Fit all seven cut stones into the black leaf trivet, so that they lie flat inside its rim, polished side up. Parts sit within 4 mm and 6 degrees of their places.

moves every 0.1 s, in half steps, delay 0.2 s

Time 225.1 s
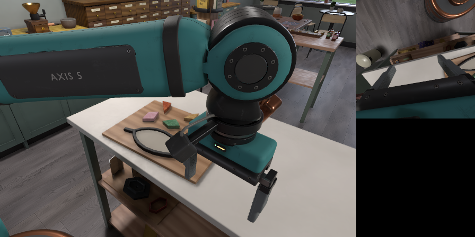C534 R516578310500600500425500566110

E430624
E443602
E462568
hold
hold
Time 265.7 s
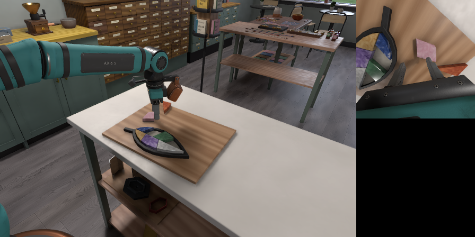C534 R476629452500600499480501598054

hold
hold
hold
hold
hold
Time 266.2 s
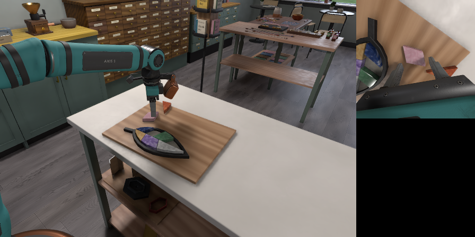C534 R474630456500600500484500599067

hold
R501498496
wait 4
R500508498
R500516498
R500522498
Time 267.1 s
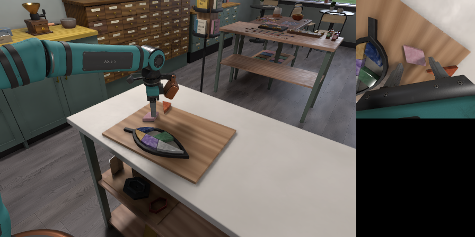C534 R474630455500600500484500599067

R498520500
R498514500
R498510500
hold
hold
